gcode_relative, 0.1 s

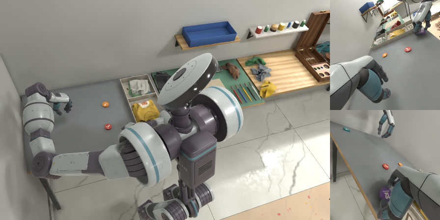R 421 6 17, 3 2 -100, 98 21 4, 23, tips 25 28 133, 25 88 135, 8 55 83. L 751 280 108, -1 6 -100, -11 99 6, 22, tips 21 -37 153, 30 -79 155, 6 -79 154. Base. Camera -381 511 1531, 45 -42 -78, -58 -81 10

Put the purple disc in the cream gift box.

T1 G91 G1 X-0.1 Y0.0 Z0.8 A0.0 B0.0 C0.0 S20.7
T2 G91 G1 X0.0 Y0.0 Z0.0 A0.0 B0.0 C0.0 S22.4
